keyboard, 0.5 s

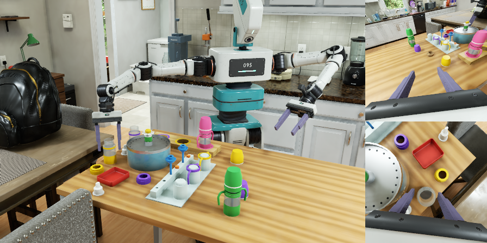R -333 642 1450, 5 97 -25, -98 0 -18, 78. L 463 560 1467, -64 53 -56, -66 0 75, 75. Base. Camera 715, 0 33 94, 100 0 0

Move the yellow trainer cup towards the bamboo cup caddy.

R> f8
